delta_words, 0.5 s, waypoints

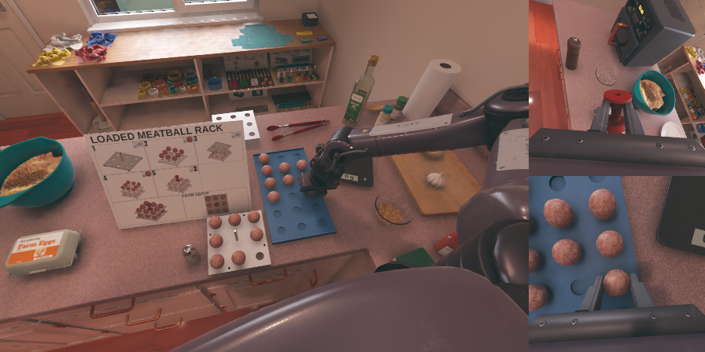R 162 662 441, -2 96 29, 100 -1 9, 38. L -632 346 115, -63 67 39, 16 -38 91, 21. Base. Head -23 53. Camera 692, 0 80 60, 100 0 0

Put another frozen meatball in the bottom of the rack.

R left 34 up 63 near 44 ccw 2 close 4 L near 1 close 11 B500500500
